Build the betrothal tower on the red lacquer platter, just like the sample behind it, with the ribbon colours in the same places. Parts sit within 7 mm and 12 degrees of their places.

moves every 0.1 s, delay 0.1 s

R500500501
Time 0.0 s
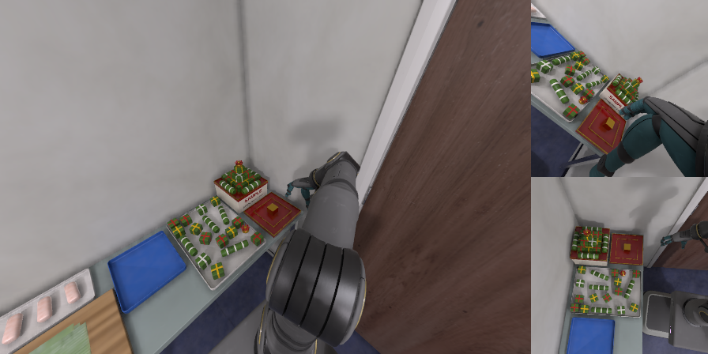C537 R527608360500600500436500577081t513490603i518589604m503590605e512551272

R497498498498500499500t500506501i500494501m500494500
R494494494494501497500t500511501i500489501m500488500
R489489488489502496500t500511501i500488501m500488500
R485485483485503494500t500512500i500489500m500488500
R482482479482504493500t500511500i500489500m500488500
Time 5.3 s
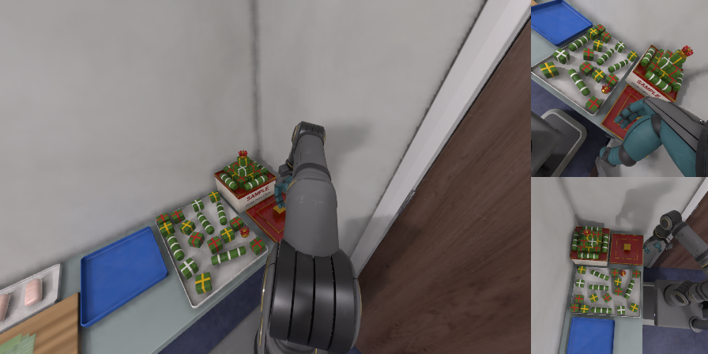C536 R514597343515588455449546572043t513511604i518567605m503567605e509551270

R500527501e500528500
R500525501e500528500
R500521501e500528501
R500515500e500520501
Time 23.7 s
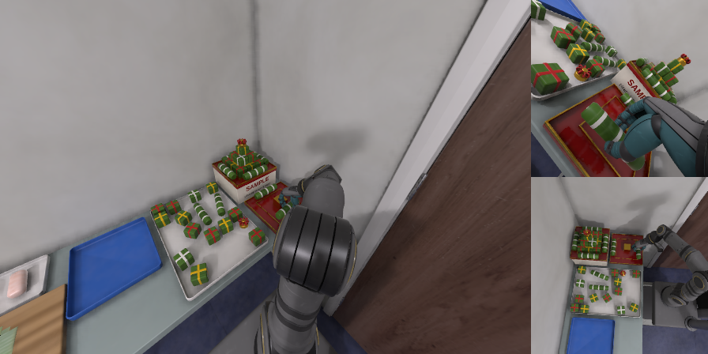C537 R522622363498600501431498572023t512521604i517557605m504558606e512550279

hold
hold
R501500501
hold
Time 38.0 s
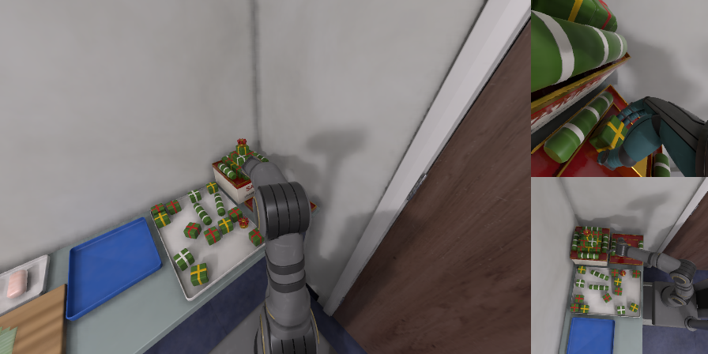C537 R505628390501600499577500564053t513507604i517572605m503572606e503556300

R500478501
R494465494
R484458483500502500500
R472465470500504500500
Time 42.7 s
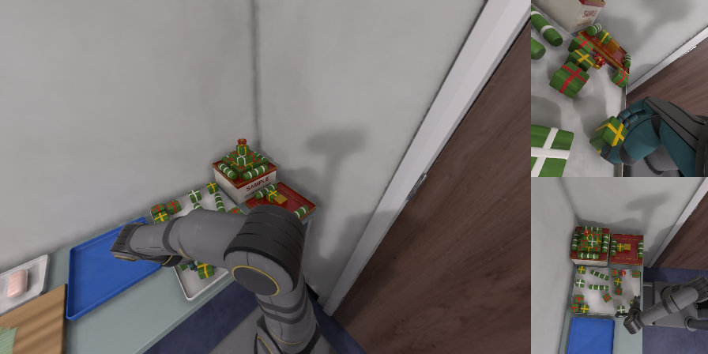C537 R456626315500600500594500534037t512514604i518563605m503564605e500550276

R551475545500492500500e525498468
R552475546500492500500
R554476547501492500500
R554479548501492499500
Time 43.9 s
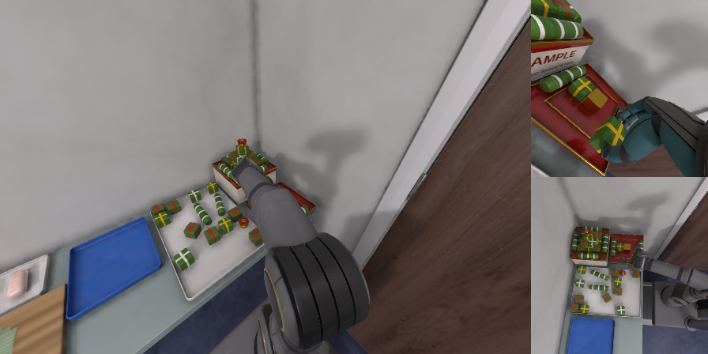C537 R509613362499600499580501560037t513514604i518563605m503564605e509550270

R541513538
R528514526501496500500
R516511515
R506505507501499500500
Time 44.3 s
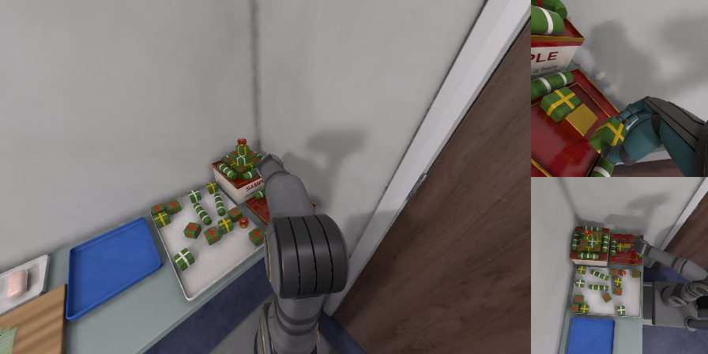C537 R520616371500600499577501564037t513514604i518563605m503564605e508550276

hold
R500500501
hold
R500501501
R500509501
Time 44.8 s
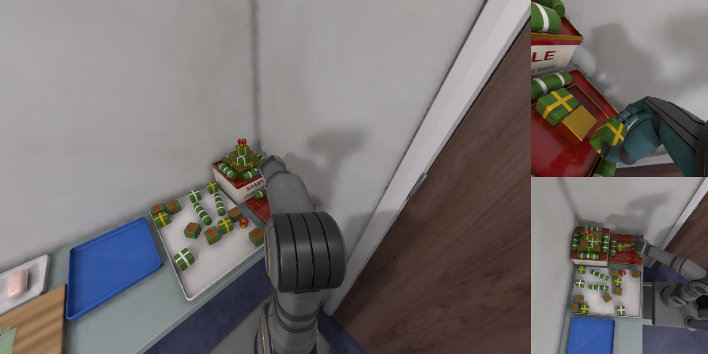C537 R521617372500600500577500564037t513514604i518563605m503564605e508550278

R499518501499501499500
R499525502
R498526502
R498522502
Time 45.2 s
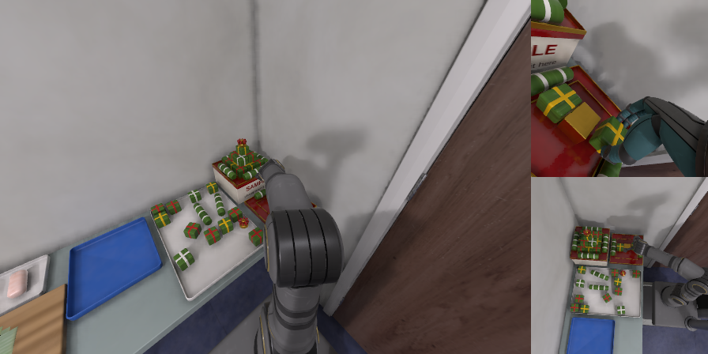C537 R520623372501600499577500563037t513514604i518563605m503564605e507550281

R498517501
hold
hold
hold
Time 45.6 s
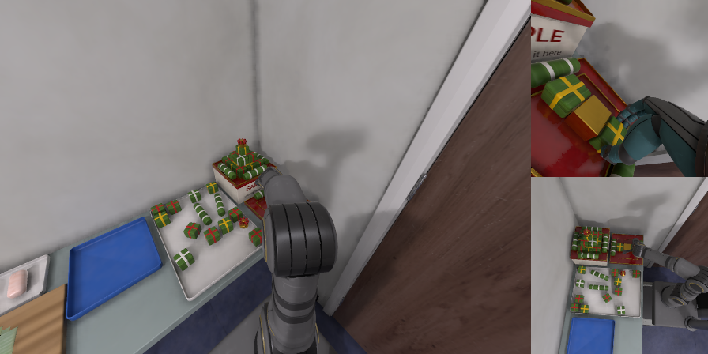C537 R520628373501600499577500563037t513514604i518563605m503564605e507550282

hold
Rt501513498i499492499m500496499
Rt500504500i500497500m500499500
Rt500499500i500501500m500501500
Rt500499500m500501500
Rt500499500i500502500m500502500
Rt500498500i500502500m500502500
Rt500495500i500506500m500506500
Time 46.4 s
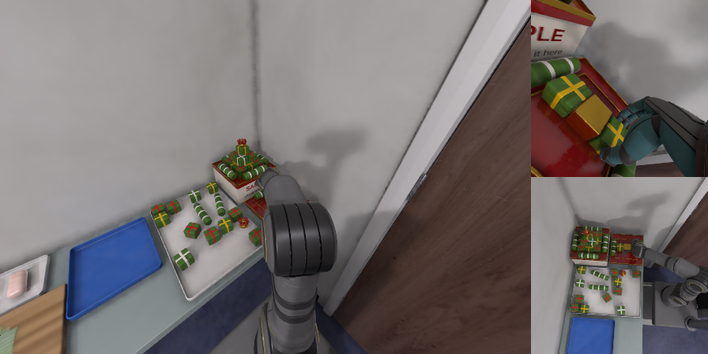C537 R520628373501600499577500563043t513511605i518566605m503566606e507550282

Rt500494500i500507500m500506500
Rt500496500i500505500
Rt500499500
R500499501
R500489501
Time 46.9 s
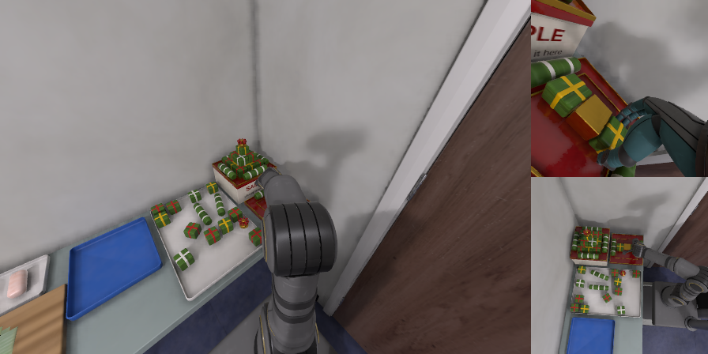C537 R520628373501600499577500563053t513506605i518572606m503572606e507550282

R499478499
R490470490
R480470479
R469482467
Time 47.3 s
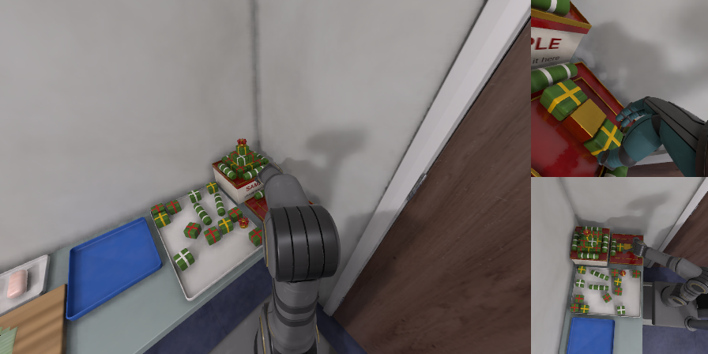C537 R519623372501600500577500563053t513507605i518572606m503572606e507550280

R462494460500499500500
R458504456
R457508454
R457509454
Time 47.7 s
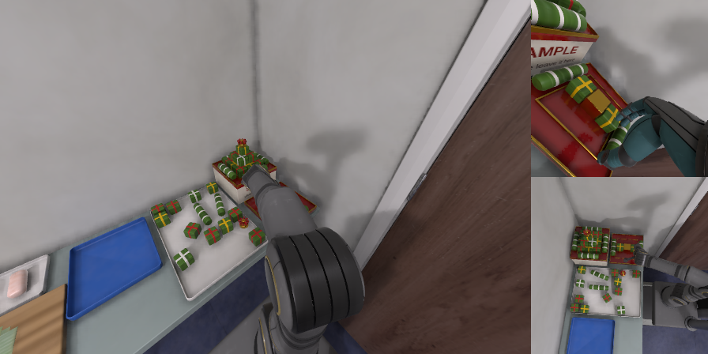C537 R508619360501600500577499564053t513507605i518572606m503572606e509550269

R458509455500500501500
R463508461
R471507469
R482504481
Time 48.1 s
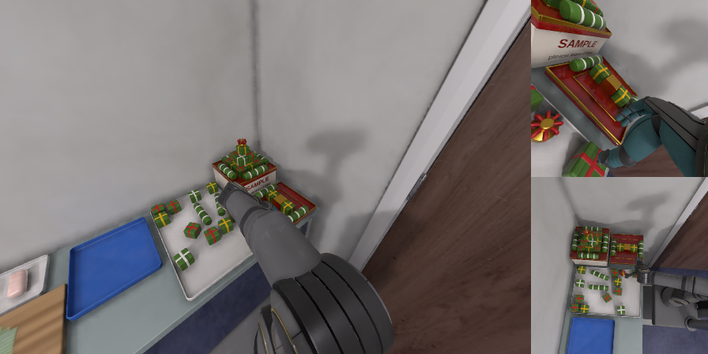C537 R494621345500600501577499564053t513507605i518572606m503572606e511551260

hold
hold
hold
hold
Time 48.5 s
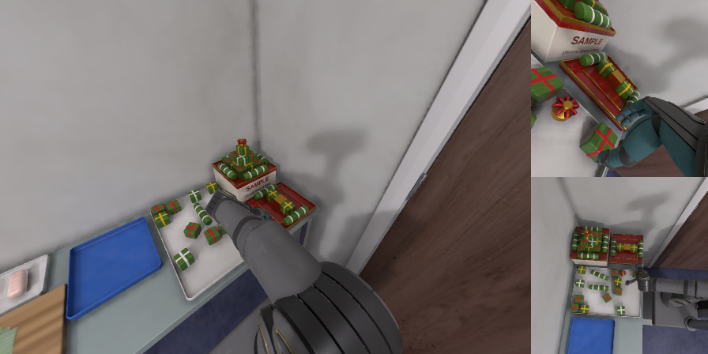C537 R490622341500600501577500564053t513507605i518572606m503572606e512551259

R499508500
R499515500
R499521501
R500520501
R501514501
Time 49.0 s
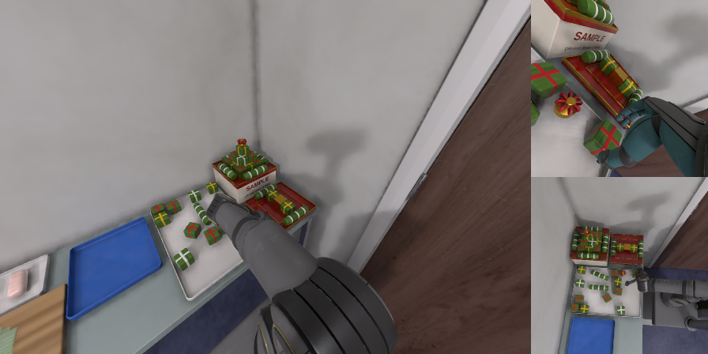C537 R489627340500600500577500564053t513507605i518572606m503572606e511551261

hold
hold
R500501501
hold
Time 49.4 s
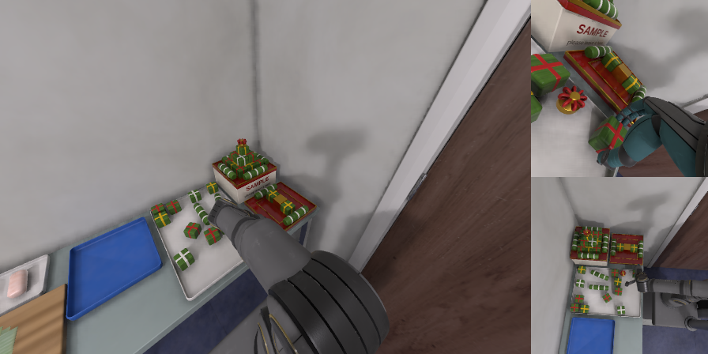C537 R489630340500600500577500564053t513507605i518572606m503572606e510551262

hold
Rt500505500i500495500m500495500
Ri500490500
Rt500505500i500496500m500495500
Rt500504500i500495500m500494500
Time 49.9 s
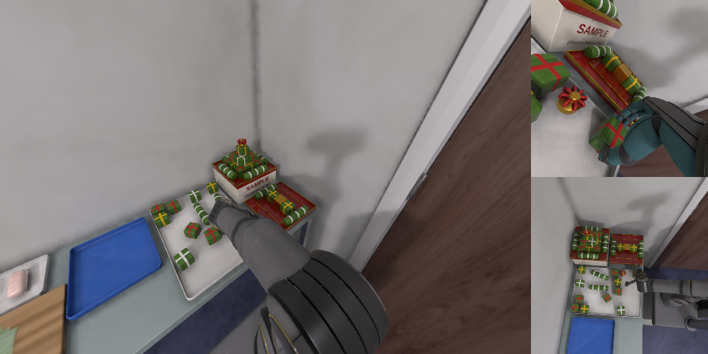C537 R489630341500600500577500564043t513510605i518565606m503568606e510551262

Rt500501500i500498500m500499500
Rt500506499i500494499m500498499
Rt501513498i500491498m500497498
Rt501517498i499489498m500495499
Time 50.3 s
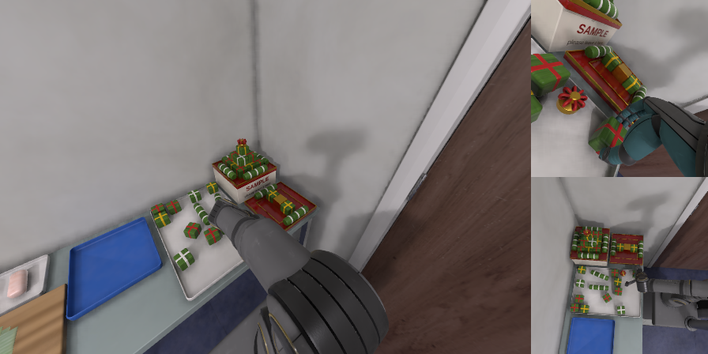C537 R489630341500600500577500564040t513512604i518564605m503565605e510551262

R500493501500499500500m500496499
R500480502t501517497i499488498m500494499
R501467511500496500500i500487498
R502458525500491500500
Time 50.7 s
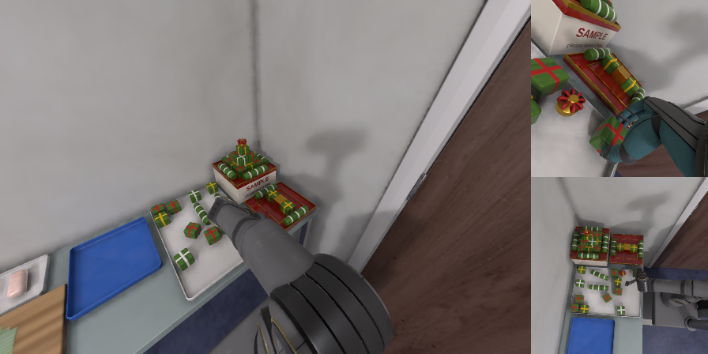C537 R489625341500600500576500565037t513514604i518563605m503564605e511551260

R504458540499486500500
R506462551500481500500
R508468554500478499500
R510474553501476499500
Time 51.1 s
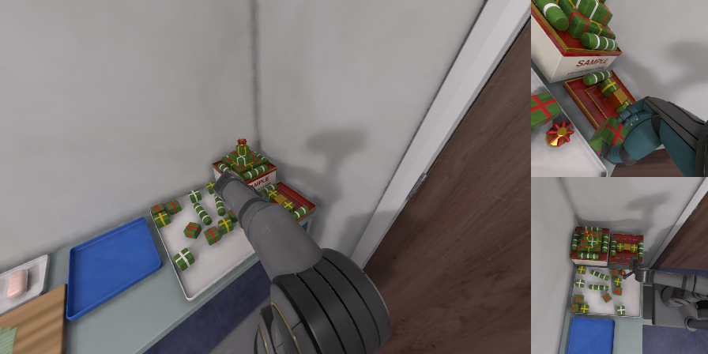C537 R491612356500600499562501578037t513514604i518563605m503564605e511550264

R511480549501476500500
R512486545501476500500
R512490540501476500500
R512495535500476500500
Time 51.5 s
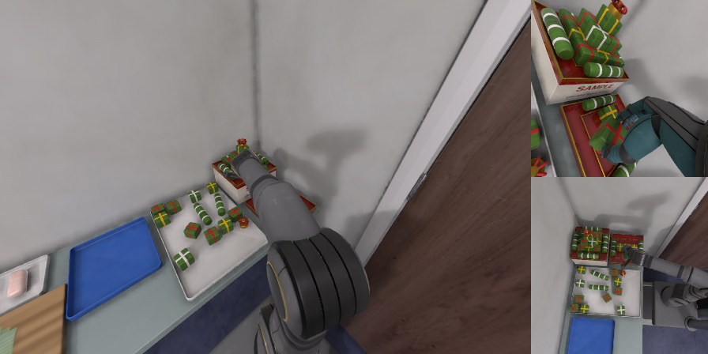C537 R495606371500600499539501592037t513514604i518563605m503564605e509550271

R513498531500476500500
R513502528501476500500
R514504525501475500500
R515507522501475501500
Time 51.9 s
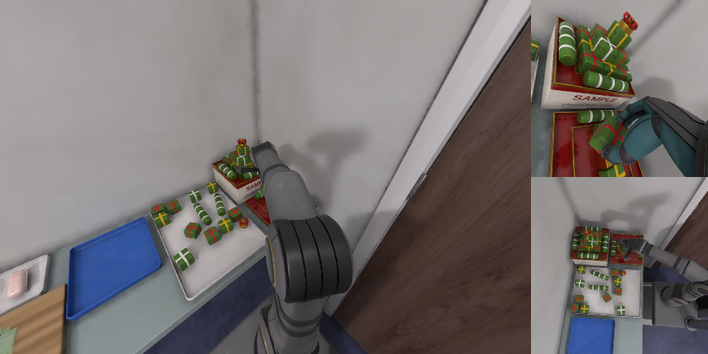C537 R499606380500600499512501599037t513514604i518563605m503564605e509550277

R516509521501476500500
R516510519501476500500
R516510519501476500500
R516511519500476500500
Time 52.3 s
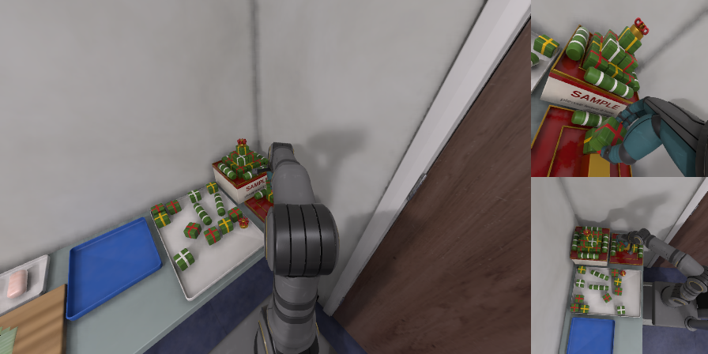C537 R504609386500600500488500599037t513514604i518563605m503564605e508550282

R515511519500475500500
R515511519500475500500
R515511518501475500500
R515511518501476500500
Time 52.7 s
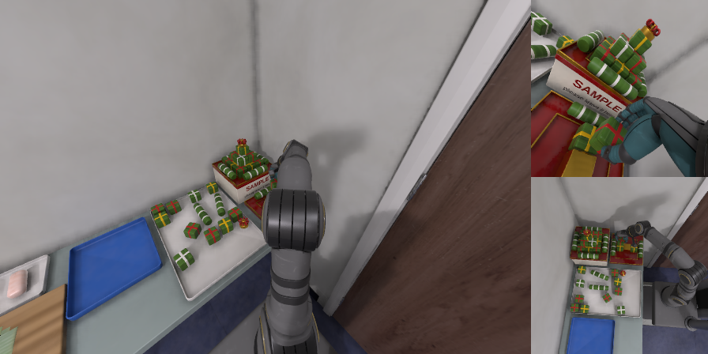C537 R509613392500600499458501591037t513514604i518563605m503564605e508553295

R514510516501478500500
R511508514500481501500
R508506510500486501500
hold
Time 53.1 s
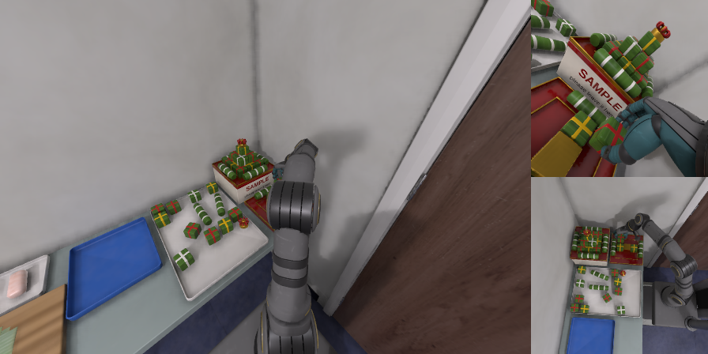C537 R513616397500600500440500580037t513514604i518563605m503564605e509557303

hold
hold
hold
R500509500500501500500
R500518500500502500500
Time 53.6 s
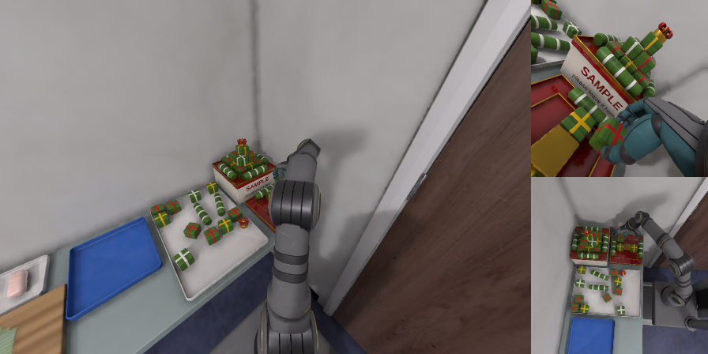C537 R514617398500600500436500577037t513514604i518563605m503564605e511559306

R499525500499502500500
R499525499
R498521499
R499516499
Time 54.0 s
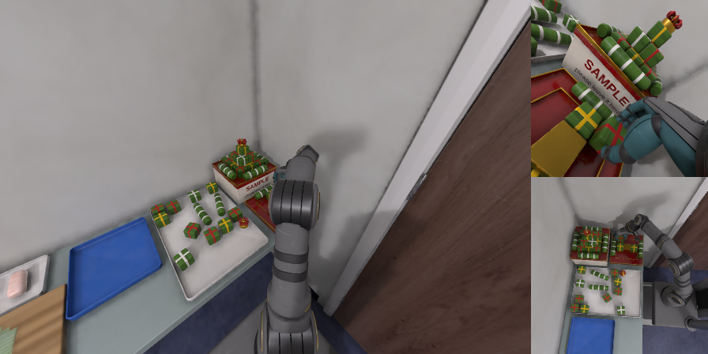C537 R514624398500600499437500578037t513514604i518563605m503564605e511559307

R499510500
hold
Rt503516497
hold
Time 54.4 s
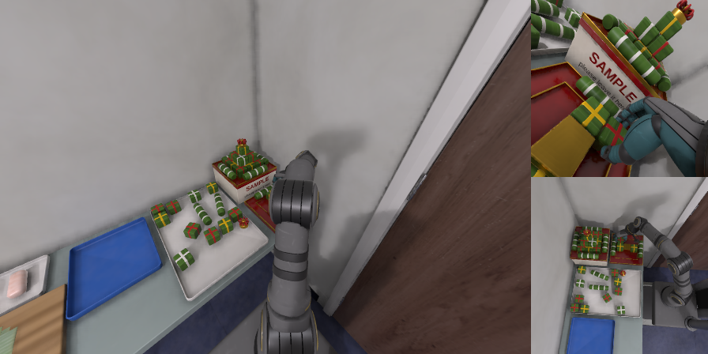C537 R514628397500600499438501578037t513514604i518563605m503564605e511560307

hold
R500500500t500508499i499494499m500498500
Rt499500500i500499500m500501500
Rt499499500i500501500
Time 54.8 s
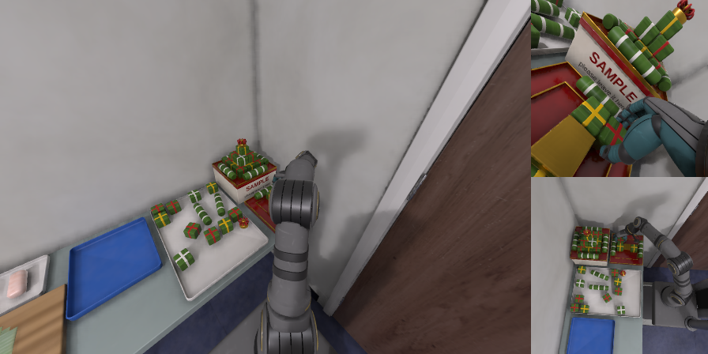C537 R514628397500600499438501578038t514513604i518563605m503564605e511560307

Rt499499500i500502500m500502500
Rt499499500i500502500m500502500
Rt500498500i500502500m500503500
Rt500496500i500506500m500505500
Ri500505500m500504500
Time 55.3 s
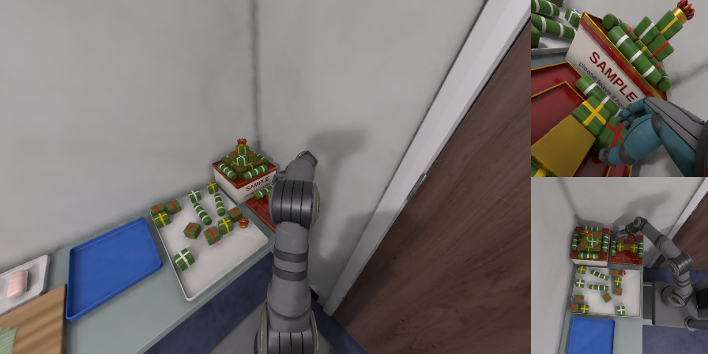C537 R514628397500600499438501578045t513509605i518567606m503568605e511560307

Rt500499500i500503500
hold
R499492500
R499478500i500501500
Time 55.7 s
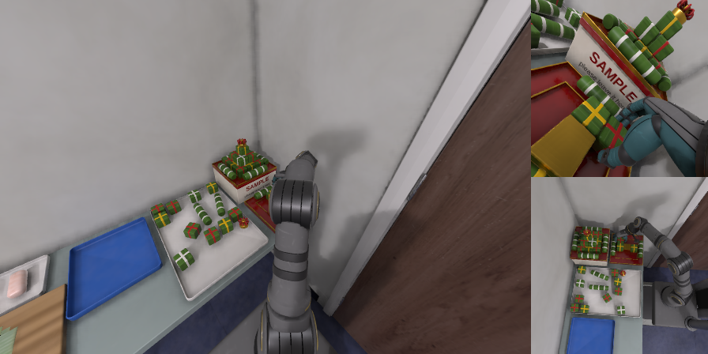C537 R514628397500600499438501578049t513508605i518569606m503569605e511560307

R492468492
R479467479
R465476464
R454488454
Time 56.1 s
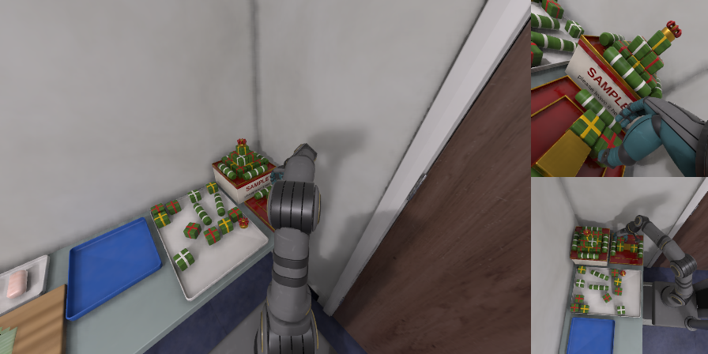C537 R511620398500600499437500578049t513508605i518570606m503570605e512559307

R449497450
R447502448
R446503449
R444504452
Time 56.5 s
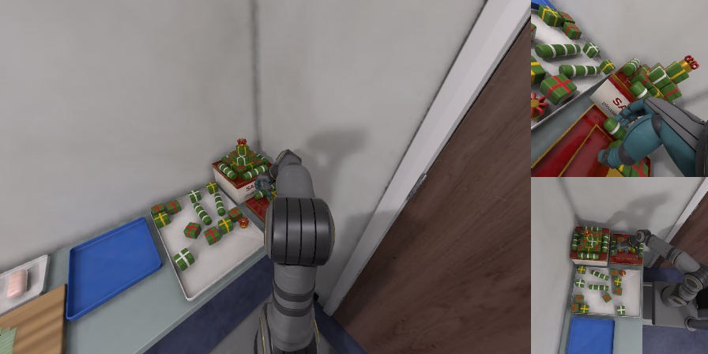C537 R493617377500600500438500578049t513508605i518570606m503570605e508551286

R440504457500499500500
R436504463
R433504471
R430504478
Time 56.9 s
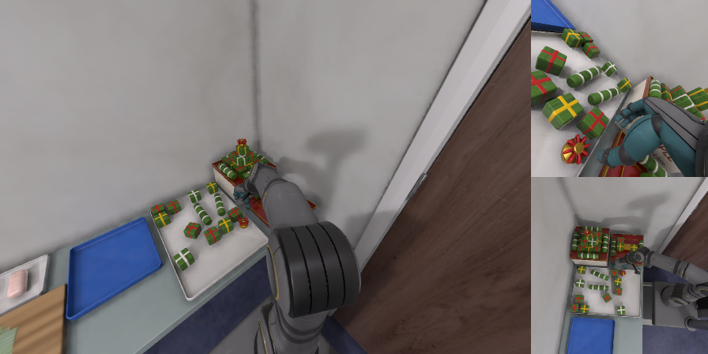C537 R471619362500600500437500578049t513508605i518570606m503570605e509550272

R428504487
R426504496
R426504505
R426504512
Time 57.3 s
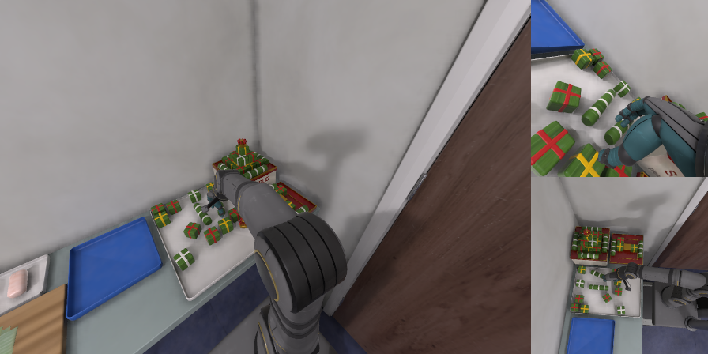C537 R447620360501600499437501578049t513508605i518570606m503570605e505550278

R428504519
R429504524
R430504528
R431504530
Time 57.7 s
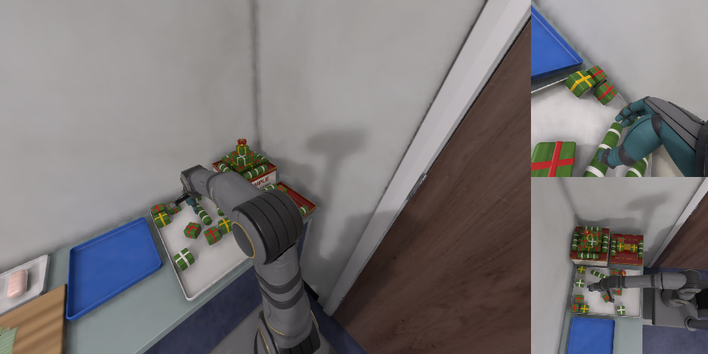C537 R426621365500600499437501578049t513508605i518570606m503570605e497553289

R437504528
R447503524
R462502518
R479501511
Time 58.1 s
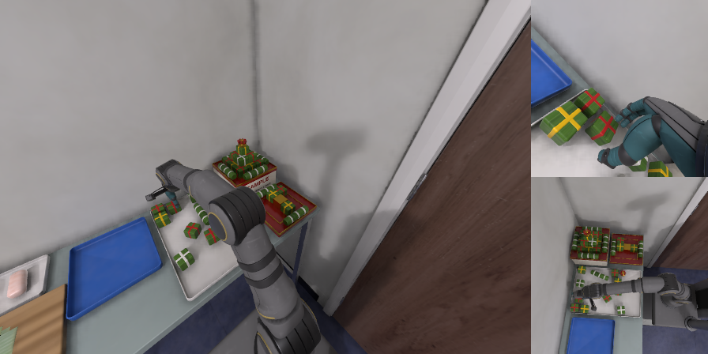C537 R407623379500600499437501577049t513508605i518570606m503570605e484565310

hold
R498500502501500500500
hold
hold
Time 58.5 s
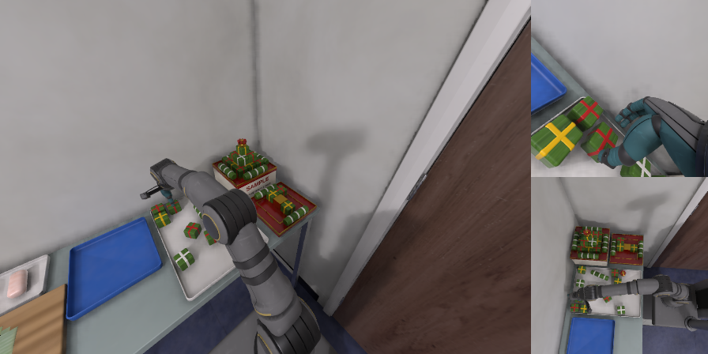C537 R402622376500600500437500578049t513508605i518570606m503570605e479566306

R501507501t500498500i500502500m500502500
R501514501
R501520501
R501520501
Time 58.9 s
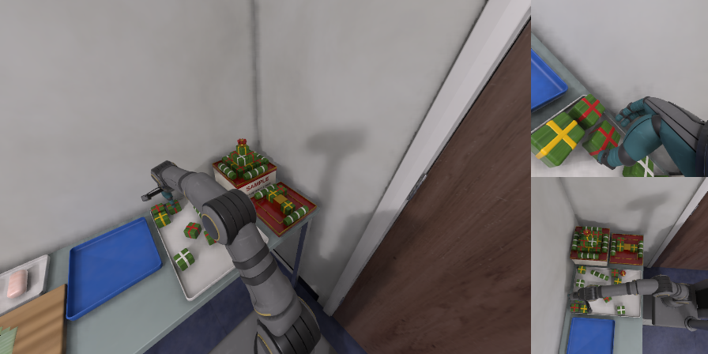C537 R402625376500600500437500578052t513507605i518572606m503572605e479567306

R501514500
R501507500
hold
hold
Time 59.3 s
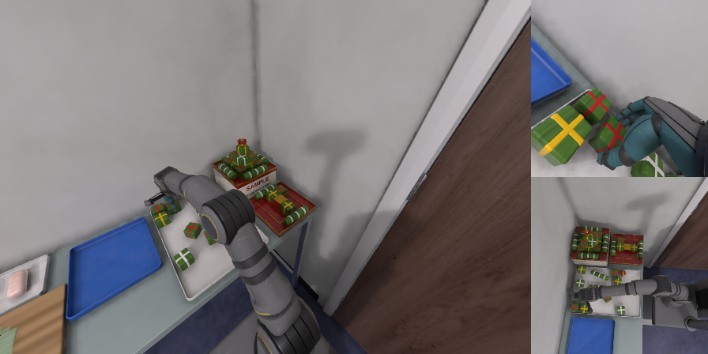C537 R402630376500600500437500578053t513507605i518572606m503572605e479567306

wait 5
Rt500505500i500495500m500495500
Rt500510500i500490500
Rt500505500m500495500
Rt500504500i500495500m500495500
Rt500499500i500500499m500495500
